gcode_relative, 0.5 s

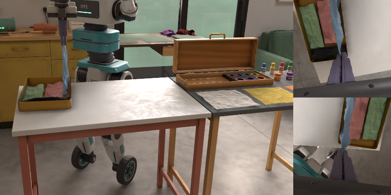R 354 23 299, 0 0 -100, 65 -76 -1, 2. L 532 174 299, 0 0 -100, -65 76 0, 2. Base. Camera 1747 1252 618, -83 -43 -35, -47 88 3

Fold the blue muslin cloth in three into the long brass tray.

T1 G91 G1 X0.5 Y-0.2 Z-11.4 A0.0 B0.0 C0.0 S0.0
T2 G91 G1 X0.4 Y0.3 Z-11.8 A0.0 B0.0 C0.0 S2.8
